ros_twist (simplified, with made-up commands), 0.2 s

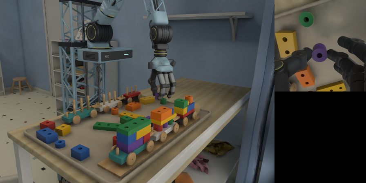R 623 -177 85, 1 0 -100, 93 -38 1, 26, tips 0 -27 177, 30 42 178, 0 22 180, -30 42 178. Base. Camera 1096 -1062 357, -54 80 -26, 82 57 2

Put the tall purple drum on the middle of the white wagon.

twist: {linear: {x: -0.188, y: -0.172, z: 0.062}, angular: {x: 0.02, y: 0.01, z: 0.36}}
gripper: {position: 0.011}
thumb: {thumb_x: 0.000, thumb_y: 0.000, thumb_z: 0.000}
index: {index_x: 0.000, index_y: 0.000, index_z: 0.000}
middle: {middle_x: 0.000, middle_y: 0.000, middle_z: 0.000}
ring: {ring_x: 0.000, ring_y: 0.000, ring_z: 0.000}
cmd_vel: {linear: {x: 0.000, y: 0.000}, angular: {z: 0.00}}
